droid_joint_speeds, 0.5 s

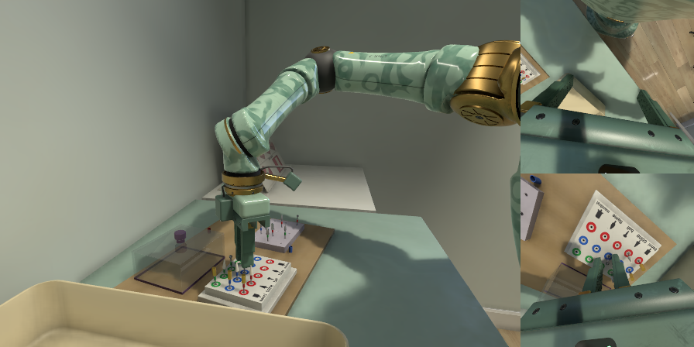R joints -48 109 39 111 113 -78 58, 437 -404 65, 0 0 -100, 1 100 0, 17. L joints 134 13 -81 119 -89 107 -106, 285 1 319, 0 0 -100, 0 100 0, 110. Torso joints 252. Base. Camera 611 65 335, -39 -89 -24, -92 40 0

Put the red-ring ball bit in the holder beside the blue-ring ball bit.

[0.20, -0.12, -0.03, 0.07, 0.11, -0.22, 0.03, 0.84, 0.00, 0.00, 0.00, 0.00, 0.00, 0.00, 0.00, 0.00, 0.000, 0.000, 0.000, 0.000]
